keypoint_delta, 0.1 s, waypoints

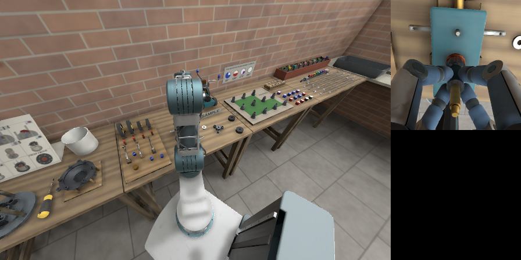R -58 555 586, 0 100 0, 97 0 -24, 18, tips 0 -19 156, 18 0 157, 0 18 157, -19 0 157. Base. Head -54 46. Camera 1557, 0 72 69, 100 0 0

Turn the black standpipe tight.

R499499500523501510477501490t500519490i471500482m500473483r528500483 B500500501 E502500
